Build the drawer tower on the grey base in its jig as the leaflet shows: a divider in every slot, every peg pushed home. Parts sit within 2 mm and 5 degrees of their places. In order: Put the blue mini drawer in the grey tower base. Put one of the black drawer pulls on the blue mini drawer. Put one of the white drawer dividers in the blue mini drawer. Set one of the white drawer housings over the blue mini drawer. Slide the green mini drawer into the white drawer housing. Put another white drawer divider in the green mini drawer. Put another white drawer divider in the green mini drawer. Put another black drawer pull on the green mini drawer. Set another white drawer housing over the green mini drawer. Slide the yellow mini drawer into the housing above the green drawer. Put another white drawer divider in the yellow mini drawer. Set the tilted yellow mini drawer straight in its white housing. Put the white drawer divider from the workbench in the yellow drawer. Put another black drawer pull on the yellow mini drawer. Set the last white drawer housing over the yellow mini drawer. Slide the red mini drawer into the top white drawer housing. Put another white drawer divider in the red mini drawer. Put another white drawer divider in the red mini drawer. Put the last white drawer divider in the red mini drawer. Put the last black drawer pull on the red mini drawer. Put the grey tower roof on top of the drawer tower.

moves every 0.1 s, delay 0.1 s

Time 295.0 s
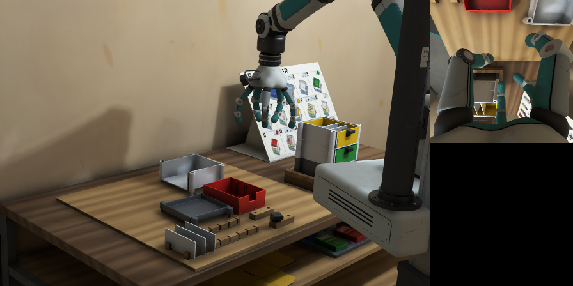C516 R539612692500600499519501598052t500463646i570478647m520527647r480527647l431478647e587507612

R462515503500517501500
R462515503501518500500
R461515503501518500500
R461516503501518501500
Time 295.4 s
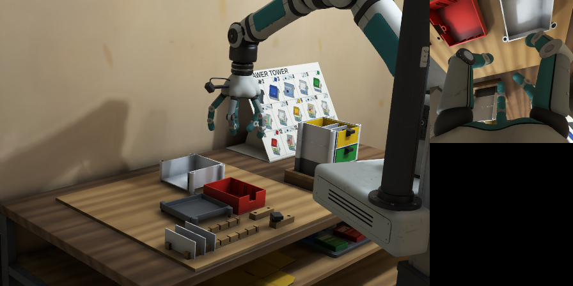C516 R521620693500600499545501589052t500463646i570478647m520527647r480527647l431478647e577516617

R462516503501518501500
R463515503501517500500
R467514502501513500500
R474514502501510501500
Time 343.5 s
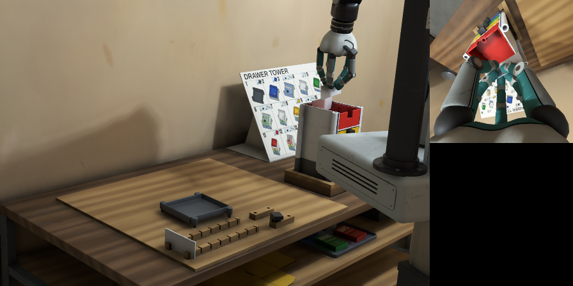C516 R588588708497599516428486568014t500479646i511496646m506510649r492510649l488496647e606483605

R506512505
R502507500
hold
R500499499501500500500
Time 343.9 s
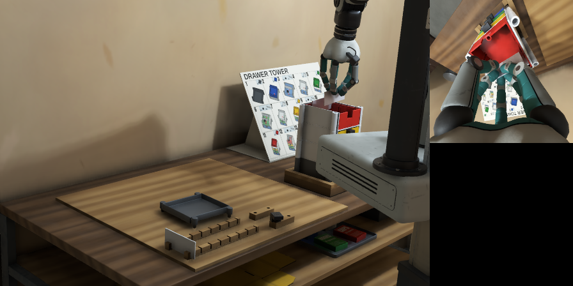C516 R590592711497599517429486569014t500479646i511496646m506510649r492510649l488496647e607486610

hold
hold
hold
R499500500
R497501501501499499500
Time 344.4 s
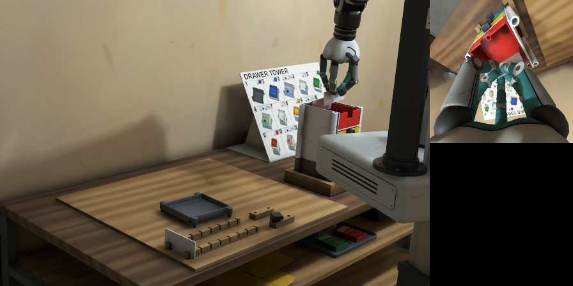C516 R590592711497598517429486569014t500479646i511496646m506510649r492510649l488496647e607486610

R497502502
R497503501
R498503501
R500504500
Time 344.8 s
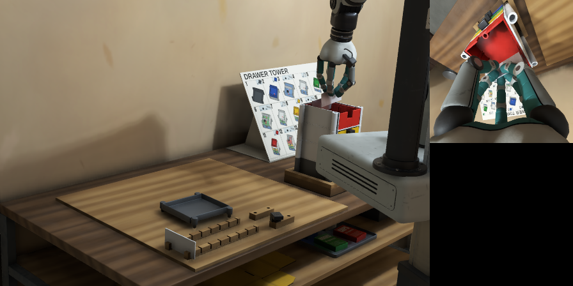C516 R588593712498598518428486568014t500479646i511496646m506510649r492510649l488496647e606486611

R500504498
R499501497
R499500497
R501502499498500502500
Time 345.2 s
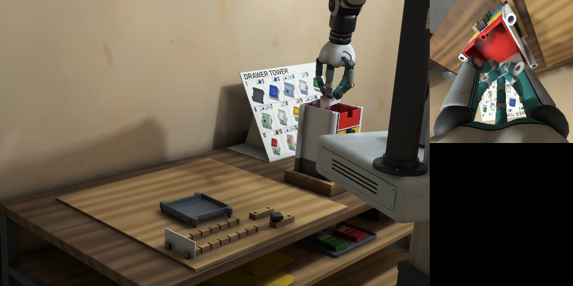C516 R587595712498598518428486568014t500479646i511496646m506510649r492510649l488496647e606487611

R502504501496500504500
R503504502496500505500
R504503502496500505500
R503503501
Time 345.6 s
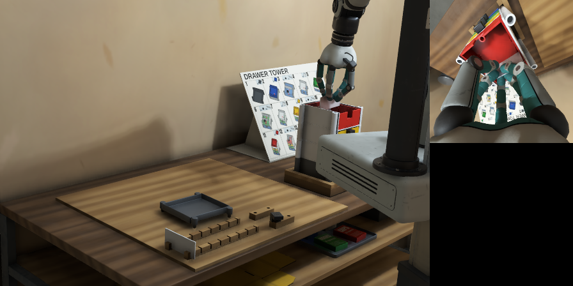C516 R588597712493599513429486569014t500479646i511496646m506510649r492510649l488496647e607488614

R502504500
R501505499
R501505498
R501505499
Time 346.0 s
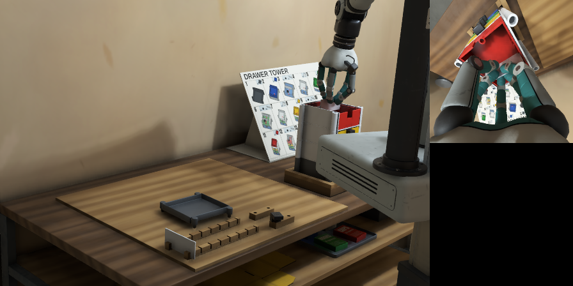C516 R588599713491599511429486569014t500479646i511496646m506510649r492510649l488496647e607490616

R501504499
R501504499
R501504499
R501505499
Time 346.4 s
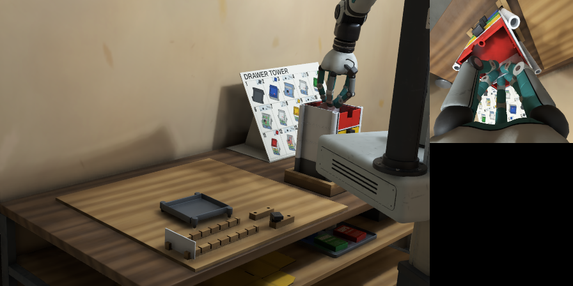C516 R588601713491599511429486569014t500479646i511496646m506510649r492510649l488496647e607490616

R501505499
R501505499
R501505499
R501505499
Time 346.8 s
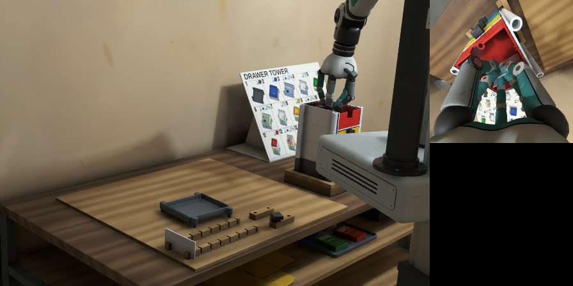C516 R589604713491599511429486569014t500479646i511496646m506510649r492510649l488496647e607491617

R501504499
R501504499
hold
hold
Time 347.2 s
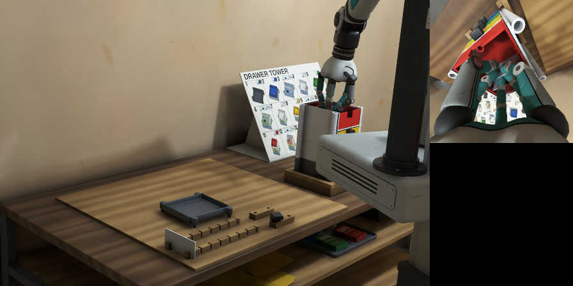C516 R589606713491599512429486569014t500479646i510496646m506510649r492510649l489496646e607492618

Ri501500500m498496498r503496498l500501500
Ri501500500m499499499r501499499l500501500
Rm500501500r500501500l499500500
R501499499t500499500m501501500r499501500
R501489499t500498500i501500500l498500500
R500478498500499500500t500498500i502500500m501501500r499501500
R494467491499495500500t500496500i504499500m502502499r498502499l496499500
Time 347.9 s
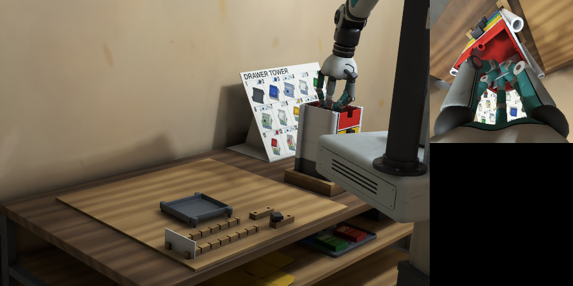C516 R589603713491599511429486569018t500478646i512495646m507512649r491512649l488495646e607491618

R487463483499491499500t500498500m503503499r498502499
R478476471499488499500m502502500
R470493461499487499500t500501500i505499500m502502499r498502499l496499500
R467500458499487499500t500502500m503503499r498504499
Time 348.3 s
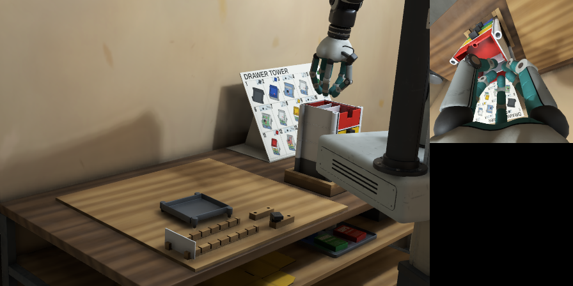C516 R581592703491599509420487558023t500475646i515494646m509515648r490514648l484494646e606485609

R467502457499486499500t500503500r498503499l497500500
R468504457499486500500t500503500
R468506457499487500500i501500501m501500500
R468509458499487499500
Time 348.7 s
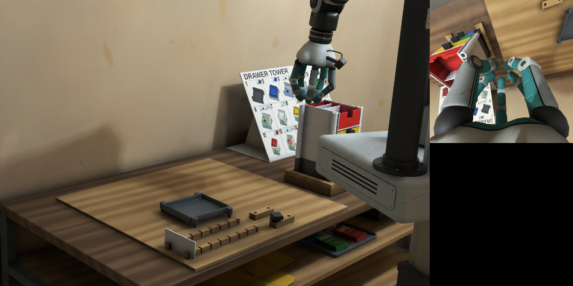C516 R566593683491599506409489540025t500479646i519493646m512517647r488517647l481494646e602480598

R468512459499486499500
R469514459499486499500
R470515459499487499500
R470515459499487500500
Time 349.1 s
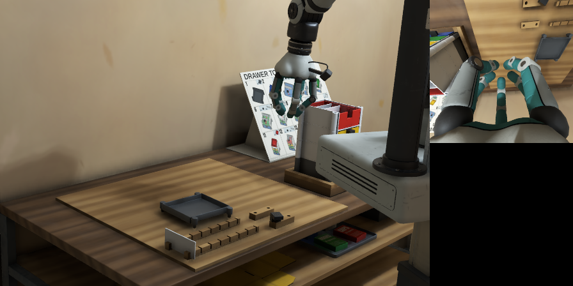C516 R551599665492600504402492520025t500479646i520493647m512517647r488517647l481494646e599478591

R470516459499487500500
R470516460499487499500
R469516460499486499500
R469516459499486499500
